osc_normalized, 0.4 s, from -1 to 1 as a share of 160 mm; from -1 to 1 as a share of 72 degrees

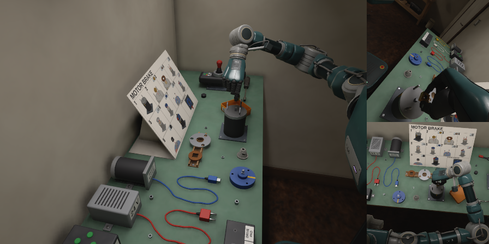R 429 -279 178, 0 0 -100, 6 100 0, 7, tips 15 30 124, 16 60 125, 6 45 63, -10 42 56, -22 42 51. Base. Camera 387 577 682, 23 -77 -59, -96 -26 -4

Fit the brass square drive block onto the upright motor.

[-0.003, 0.014, -0.017, 0.000, -0.001, 0.025, 1.00, 0.000, 0.000, 0.000, 0.000, 0.000, 0.000, 0.000, 0.000, 0.000, 0.000, 0.000, 0.000, 0.000, 0.000, 0.000, 0.000, 0.000, 0.000]
